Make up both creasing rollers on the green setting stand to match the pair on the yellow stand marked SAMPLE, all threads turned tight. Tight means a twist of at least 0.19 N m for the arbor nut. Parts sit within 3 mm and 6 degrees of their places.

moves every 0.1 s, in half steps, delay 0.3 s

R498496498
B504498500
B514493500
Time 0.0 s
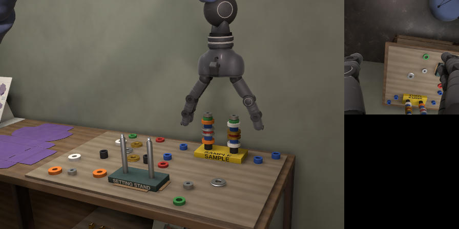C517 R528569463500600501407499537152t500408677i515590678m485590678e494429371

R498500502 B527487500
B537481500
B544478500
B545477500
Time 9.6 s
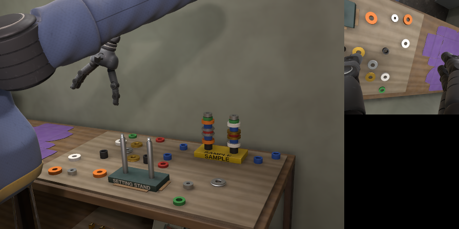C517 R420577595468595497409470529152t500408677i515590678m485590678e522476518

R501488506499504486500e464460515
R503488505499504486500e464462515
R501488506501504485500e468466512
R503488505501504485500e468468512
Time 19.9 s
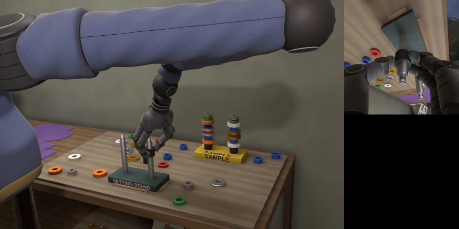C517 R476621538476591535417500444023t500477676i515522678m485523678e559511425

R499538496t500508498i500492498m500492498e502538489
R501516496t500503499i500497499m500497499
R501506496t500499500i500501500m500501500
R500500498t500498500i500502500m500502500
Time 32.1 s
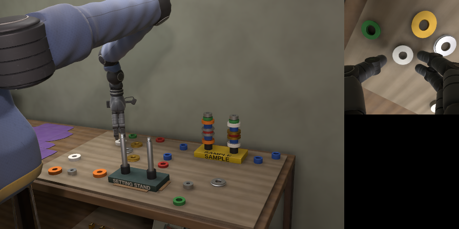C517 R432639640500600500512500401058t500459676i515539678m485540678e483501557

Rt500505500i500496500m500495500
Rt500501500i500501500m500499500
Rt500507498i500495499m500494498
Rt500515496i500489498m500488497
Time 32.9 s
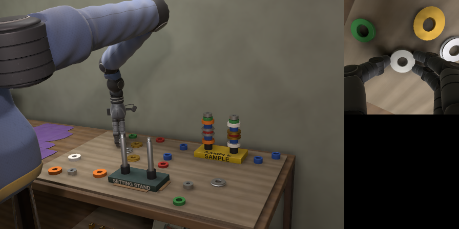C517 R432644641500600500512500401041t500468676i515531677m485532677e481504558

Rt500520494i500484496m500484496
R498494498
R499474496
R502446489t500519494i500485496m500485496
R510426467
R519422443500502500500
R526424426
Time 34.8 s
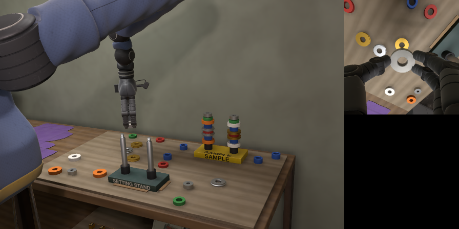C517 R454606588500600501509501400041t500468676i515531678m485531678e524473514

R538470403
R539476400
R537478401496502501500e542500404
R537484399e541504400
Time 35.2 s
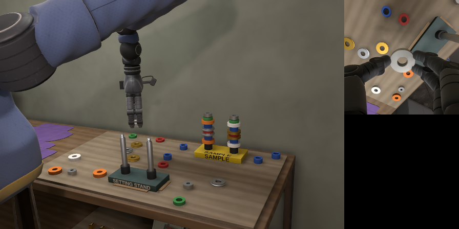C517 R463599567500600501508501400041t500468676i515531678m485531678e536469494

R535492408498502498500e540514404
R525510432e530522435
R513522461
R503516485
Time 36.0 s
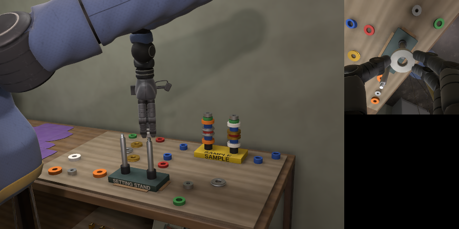C517 R475599539500600500507500400041t500468676i515531678m485531678e547473469

hold
R500512498
R499526496
R499534496
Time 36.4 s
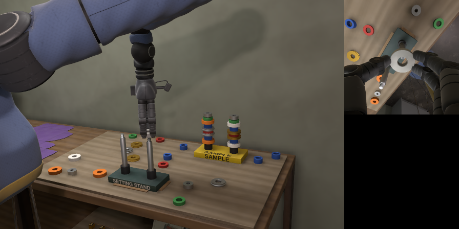C517 R475598538501600500507500400041t500468676i515531678m485531678e547473469

R500538498
R498556498t500518495m500486497e507534513
R498578498t500516495i500487496m500487497e508546521
R500590498t500514497i500489497m500489498e507556525
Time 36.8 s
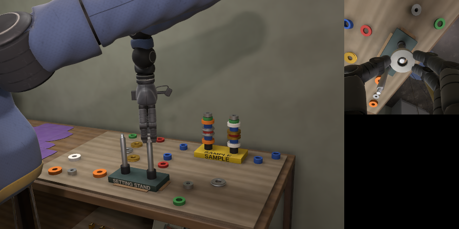C517 R476605538500600500507500400041t500468676i515531678m485531678e548478471

R497590496t500512497i500491497m500491498
R499568496t500510498i500492498m500492499e512564508
R499542496t500508498i500494499m500495499e515564493
R499520496t500503500i500498500m500498500e515550485
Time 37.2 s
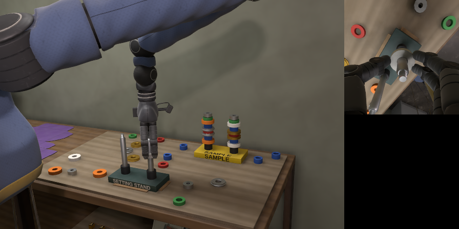C517 R476622538500600499507499400042t500467676i515531677m485531678e548488478

R500506498t500499500i500501500m500501500e513534483
Rt500499500i500502500m500502500
R498500498t500498500i500504500m500504500
hold
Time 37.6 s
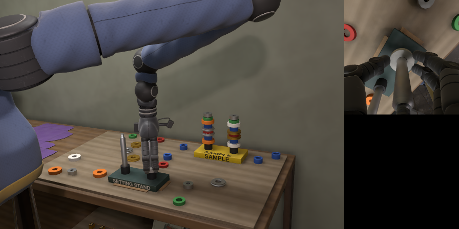C517 R476631538500600500507500400043t500465677i515531678m485532678e551498477

hold
Rt500499499
hold
R498496500
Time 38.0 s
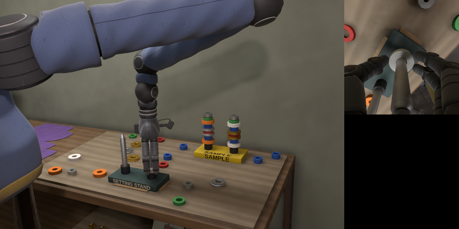C517 R476631538500600500507500400050t500463676i515535678m485536678e551498477

Ri500501500
Rt500500501
Ri500501500m500501500
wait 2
R496468499t500496500i500505500m500504500
R496436499
R498408498e502452467
R496394501e498444468
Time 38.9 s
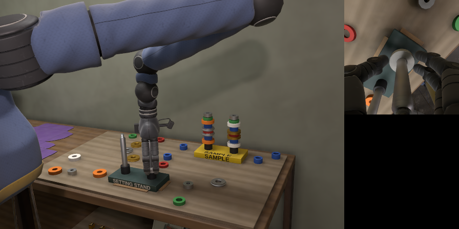C517 R476631538500600500507500400052t500462677i515536678m485537678e551497477

R487394507e494444479
R470404512e487444498
R442436526e476458543
R414470537e462470587
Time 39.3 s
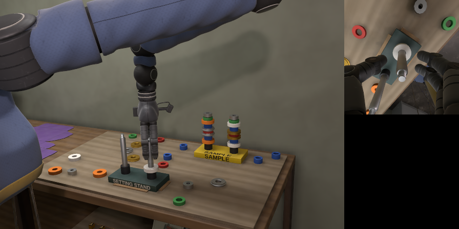C517 R475611538500600501507501400059t500459677i515540678m485540678e550485471

R399502544e453486611
R396524543e449502614
R402540540e452516607
R409548536e451530601
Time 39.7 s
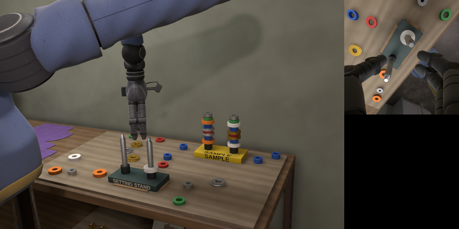C517 R462600544501600500507500400059t500458677i515540678m485540678e541477489

R411558534e448542600
R415566533e449552594
R424576529e451560583
R436582525e461564569
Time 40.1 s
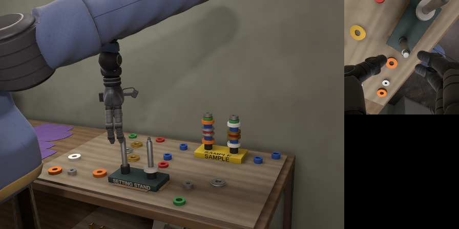C517 R441609553501600499507499400059t500458677i515540678m485540678e528482514

R458578516502500502500e474564546
R479564506e494554522
R492536500
hold
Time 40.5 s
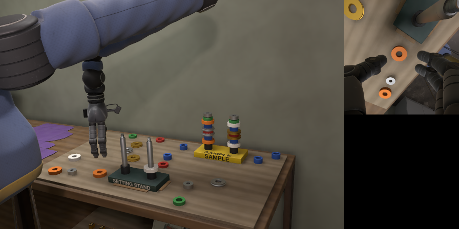C517 R426626560501600499507499400059t500458677i515540678m485540678e517494531

R498498498
hold
hold
hold
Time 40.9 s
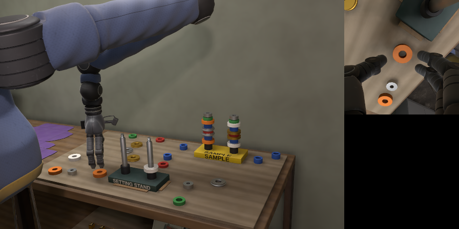C517 R424633560500600500507500400059t500458677i515540678m485540678e516498532

hold
R498500498
hold
hold
hold
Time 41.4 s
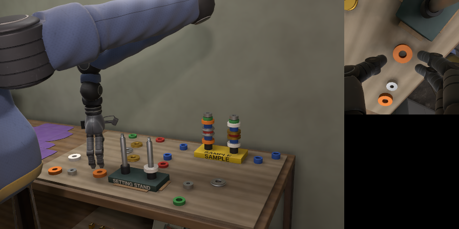C517 R424633560500600500507500400059t500458677i515540678m485540678e516498532

R496522499
R494548499t500505500i500496501m500496500
R496552499i500490501m500495500
R498538498t500505500i500495500m500495500
R500518498t500506500i500494500m500495500
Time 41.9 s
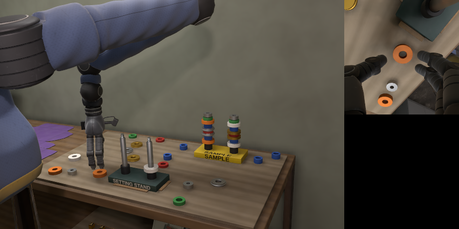C517 R424637560500600500507500400059t500459677i515540678m485540678e516503534

R497504496m500495500
Rt500505499i500495499m500496499
Rt500510497i500492498m500493498
Rt500516495i500487497m500489497
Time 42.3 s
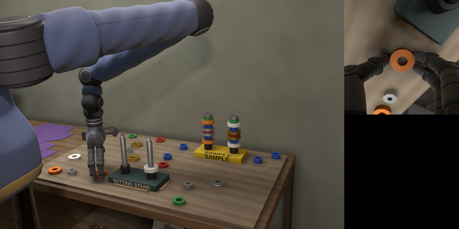C517 R424644560500600500507500400046t500465677i515533678m485534678e515507534

R498498500t500518494i500486496m500487497
Rt500519495i500484496m500486497
Rt500518495
hold
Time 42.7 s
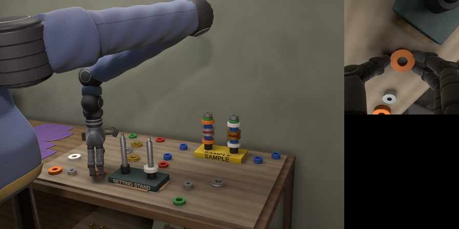C517 R424644560500600500507500400042t500467676i515531678m485532678e515508534

Rt500517495
R498494498
R498474498e505480493
R498446498t500516495i500486496e506456489
R502420498
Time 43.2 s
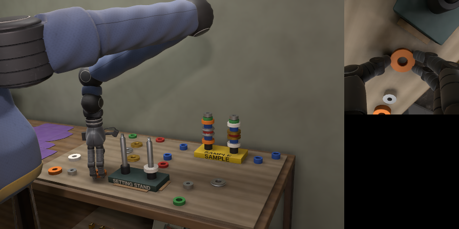C517 R424644560500600500507500400042t500468676i515531678m485532678e515507534

R509400496
R517396493
R525396491e528426448
R532402488e531428439
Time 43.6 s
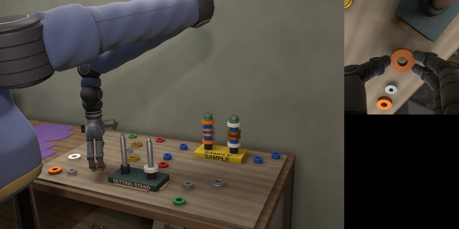C517 R425632560500600501507501400042t500468676i515531678m485532678e517495530

R542404486e537436429
R551410482e545446418
R559418478e548456411
R566440475e550474411
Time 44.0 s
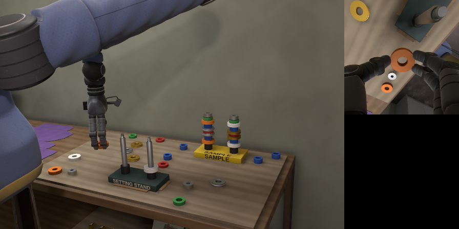C517 R431610557500600501507501400042t500468676i515531678m485532678e524480517

R566466475e547490419
R545500481
R520524490
R504520499
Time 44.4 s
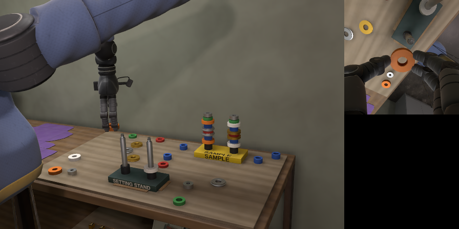C517 R445595553500600501507501400042t500468676i515531678m485532678e534472499

R498506500
hold
hold
hold
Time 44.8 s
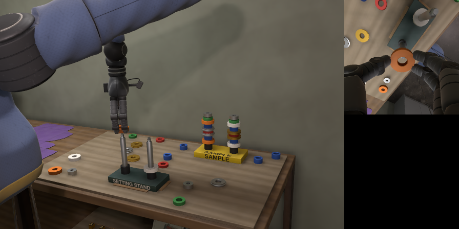C517 R450598551500600500507500400042t500468676i515531678m485532678e536475497

hold
R500512498
R499526496
R499534496
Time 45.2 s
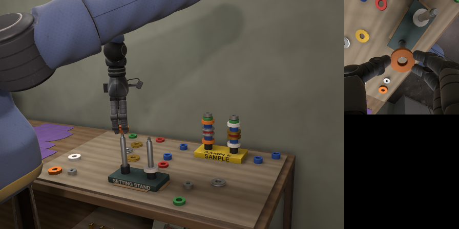C517 R450598551500600500507500400042t500468676i515531678m485532678e536475497

R498538498
R498556498e505538513
R498578498t500514496i500487496m500489497e504552520
R500594500t500511497i500489497m500491497e506568521
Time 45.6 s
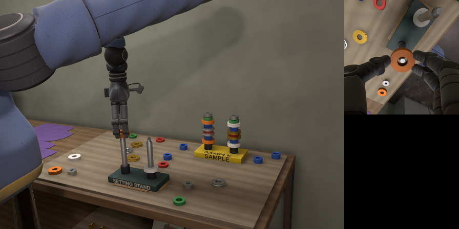C517 R451604551500600500507500400042t500468676i515531678m485532678e537480499

R500594500t500509498i500491498m500492498e506568519
R500572498t500508498i500492498m500493498e506552511
R498542498t500506499i500494499m500495499e503534505
R498520498t500502500i500498500m500498500
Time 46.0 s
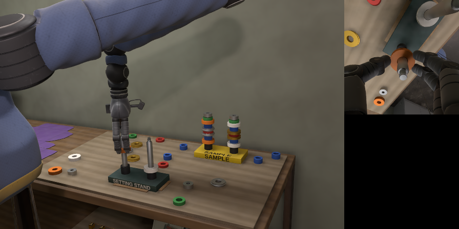C517 R451622551500600499507499400042t500468676i515531678m485532678e537493505

Rt500499500i500501500m500501500
Rt500498500i500502500m500502500
R498498498t500497500i500503500m500503500
hold
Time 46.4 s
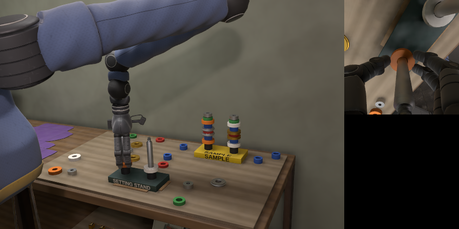C517 R451631551500600500507500400044t500467677i515532678m485533678e536497507

R498498498i500503500
R498494498t500499500
R498472498t500499500
R498446498
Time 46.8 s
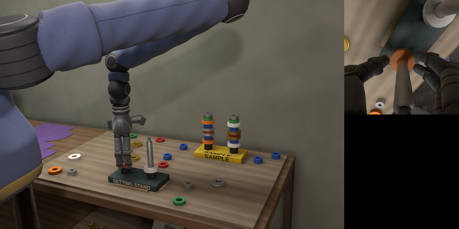C517 R451631551500600500507500400050t500464677i515535678m485536678e537497507

R496420499t500499500e503450475
R496402501t500504500i500495500m500496500e502436469
R496394501t500505500m500495500e503434465
R496396501t500501500i500499500m500499500e501438465
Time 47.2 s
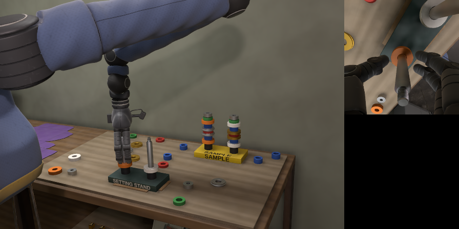C517 R451621550500600500507500400051t500463677i515536678m485536678e537490504

R496410501t500505499i500496499m500496499e500448469
R501430506498498500500t500501500i500498500m500498500e501462473
R519460525498492500500t500504499i500497499m500497499e504482479
R537492544498484500500t500499500i500500501m500500501e508504488
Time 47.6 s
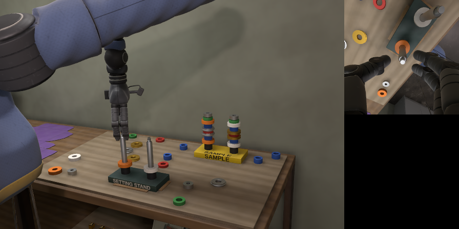C517 R451600550500600501507501400044t500467676i515532678m485533678e537476497

R552516559498476500500i500501500e509518496
R560528568500470500500i500501500e507524503
R561538570502464498500e506528509
R558542568502460498500e505530513
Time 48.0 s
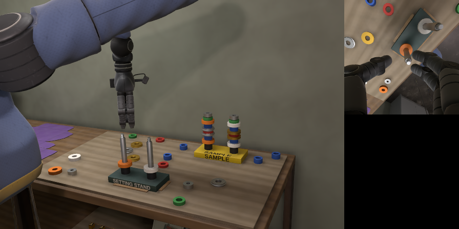C517 R458596559499600499518499402041t500468676i515531678m485531678e537475495

R558546568504458499500e498528519
R558552564504456499500e496528521
R555558561504458499500e495532525
R550566557502460500500
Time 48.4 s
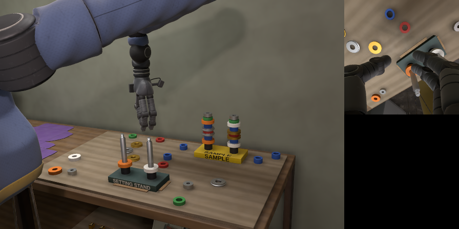C517 R472606575499600499546499411041t500468676i515531678m485531679e537480498

R545574552502462498500
R537578544504468497500
R524570528504476499500
R511556512504484499500
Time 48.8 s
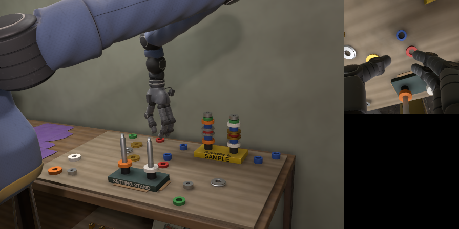C517 R483620588499600498570499429041t500468676i515531678m485531679e535487505

R501530504
hold
hold
hold
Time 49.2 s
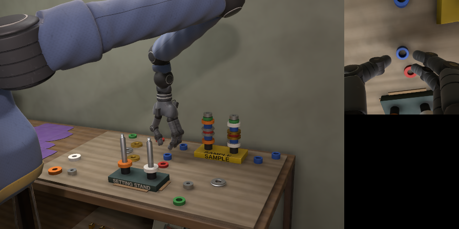C517 R487633592500600499579500438041t500468676i515531678m485531679e534494509

R497524496e498516509
R497548495t500503500i500496500m500495499e496526513
R497552496t500510500i500490500m500494499e500534510
R496538499
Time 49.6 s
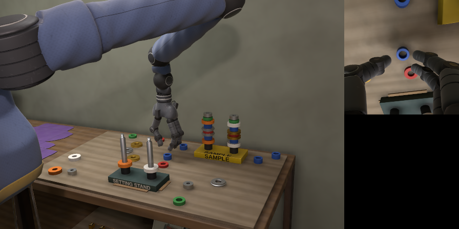C517 R487634592500600500579500438041t500468676i515531678m485531679e534495509

R496518499t500504500i500495500m500495500
Rt500499500i500501500m500496500
Rt500500501i500499500m500501500
Rt500509497i500493498m500496498
